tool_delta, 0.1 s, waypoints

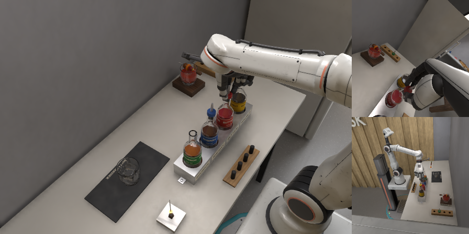R 162 688 730, 3 100 1, 53 -3 85, 18, tips 22 45 175, 34 83 178, 8 85 176, -15 61 79, -31 59 72. Base. Camera 916, -2 74 67, 100 3 0

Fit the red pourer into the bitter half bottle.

R499500495500500500486t504532488i496484494m499486494r500500500l501500501 B500500500
